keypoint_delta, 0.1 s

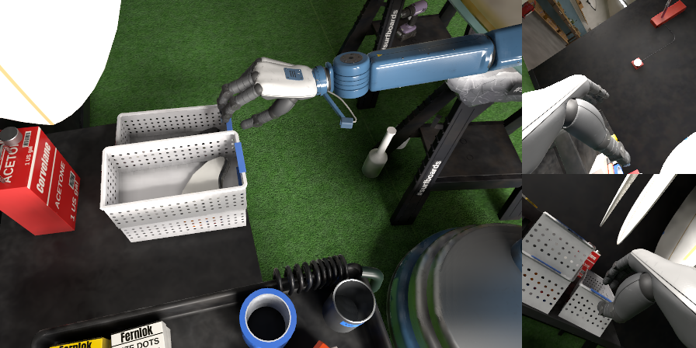R -43 690 558, -71 70 -10, -69 -72 -10, 43, tips 21 34 176, 34 98 178, 9 99 178, -14 57 93, -30 56 85. L 324 433 -124, -91 -14 39, 39 4 92, 136, tips 21 15 175, 30 -148 177, 6 -149 178, -18 -150 173, -40 -147 146. Camera 812, 2 86 51, 100 -2 0

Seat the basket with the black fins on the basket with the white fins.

R490540501490492498503502500t500503500i500494500m500495500r500500500l500500500 L500500500500500500500500500
